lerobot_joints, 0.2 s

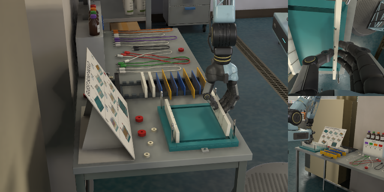R joints -15 43 34 125 -52 30 -101, 430 350 974, -1 -4 -100, -98 -20 2, 6, tips 0 -16 175, 30 13 178, 0 13 178, -30 13 178. Torso joints 664. Base. Camera 571 1829 1736, 9 -89 -44, -100 -9 -2
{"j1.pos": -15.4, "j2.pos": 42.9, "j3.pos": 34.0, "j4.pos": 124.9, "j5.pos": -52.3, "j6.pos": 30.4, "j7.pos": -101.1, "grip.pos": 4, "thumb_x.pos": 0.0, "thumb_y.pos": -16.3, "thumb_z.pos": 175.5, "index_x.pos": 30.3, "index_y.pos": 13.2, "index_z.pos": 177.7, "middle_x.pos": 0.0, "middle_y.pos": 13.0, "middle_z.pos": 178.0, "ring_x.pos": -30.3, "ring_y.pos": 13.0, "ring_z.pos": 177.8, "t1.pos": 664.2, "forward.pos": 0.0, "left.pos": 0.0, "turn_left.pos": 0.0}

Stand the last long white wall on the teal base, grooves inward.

{"j1.pos": -17.6, "j2.pos": 42.8, "j3.pos": 31.4, "j4.pos": 126.0, "j5.pos": -55.3, "j6.pos": 27.7, "j7.pos": -98.0, "grip.pos": 0, "thumb_x.pos": 0.0, "thumb_y.pos": 7.0, "thumb_z.pos": 164.3, "index_x.pos": 30.3, "index_y.pos": 2.8, "index_z.pos": 173.6, "middle_x.pos": 0.0, "middle_y.pos": 1.4, "middle_z.pos": 173.5, "ring_x.pos": -30.3, "ring_y.pos": 1.1, "ring_z.pos": 172.9, "t1.pos": 664.3, "forward.pos": -0.1, "left.pos": 0.0, "turn_left.pos": 0.0}
